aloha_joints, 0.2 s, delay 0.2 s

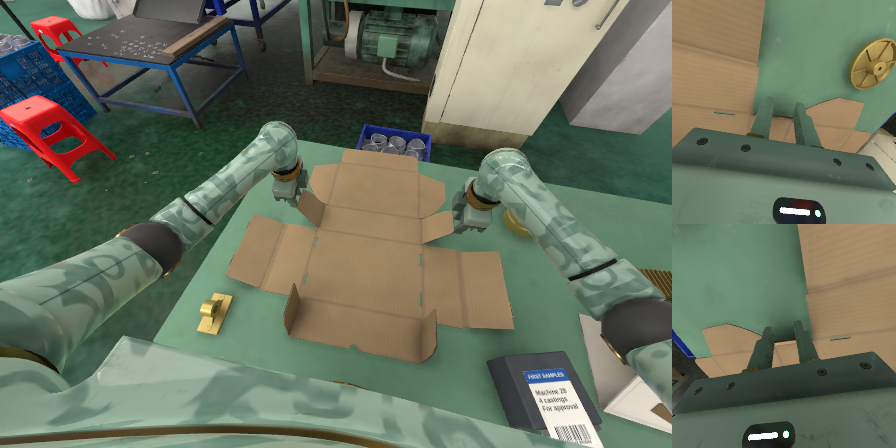R joints 49 26 -47 79 75 -109 -18, 554 -216 82, 18 -2 -98, -98 4 -18, 28. L joints 45 23 -39 80 71 -113 -19, 553 215 83, 19 1 -98, 98 6 19, 28. Torso joints 382. Base. Head 11 54. Camera 121 14 608, 57 12 -81, 20 -98 0
[0.793, 0.395, -0.682, 1.403, 1.242, -1.972, -0.328, 0.25, 0.863, 0.452, -0.813, 1.386, 1.317, -1.905, -0.317, 0.26, 0.382, 0.000, 0.000, 0.000, 0.199, 0.951]

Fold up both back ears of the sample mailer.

[0.850, 0.264, -0.746, 1.380, 1.242, -2.036, -0.238, 0.25, 0.916, 0.320, -0.868, 1.368, 1.331, -1.970, -0.227, 0.26, 0.381, 0.000, 0.000, 0.000, 0.199, 0.950]
